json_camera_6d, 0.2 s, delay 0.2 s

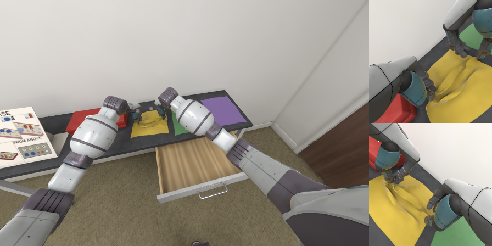R -154 -52 873, -1 66 75, -46 -67 59, 20, tips 21 38 153, 30 78 155, 6 78 154. L -314 -25 868, 0 67 75, -2 75 -67, 0, tips 20 -42 152, 30 -59 154, 7 -61 151. Base. Head -14 48. Camera 1487, 0 -67 -74
{"right": {"position": [-0.154, -0.052, 0.873], "rotation": [-0.890, 0.338, -0.307, -0.457, -0.667, 0.589], "gripper": 0.020, "thumb": [0.021, 0.038, 0.153], "index": [0.030, 0.078, 0.155], "middle": [0.006, 0.078, 0.154]}, "left": {"position": [-0.314, -0.025, 0.868], "rotation": [1.000, 0.013, -0.014, -0.019, 0.746, -0.666], "gripper": 0.000, "thumb": [0.020, -0.042, 0.152], "index": [0.030, -0.059, 0.154], "middle": [0.007, -0.061, 0.151]}, "base": [0.000, 0.000, 0.000], "head": [-0.243, 0.838]}

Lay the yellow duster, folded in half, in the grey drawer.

{"right": {"position": [-0.149, -0.025, 0.861], "rotation": [-0.907, 0.313, -0.281, -0.420, -0.675, 0.606], "gripper": 0.048, "thumb": [0.021, 0.024, 0.153], "index": [0.030, 0.093, 0.155], "middle": [0.006, 0.092, 0.154]}, "left": {"position": [-0.311, -0.010, 0.887], "rotation": [1.000, 0.014, -0.014, -0.020, 0.747, -0.664], "gripper": 0.000, "thumb": [0.024, -0.069, 0.142], "index": [0.029, -0.040, 0.144], "middle": [0.007, -0.059, 0.150]}, "base": [0.000, 0.000, 0.000], "head": [-0.243, 0.837]}
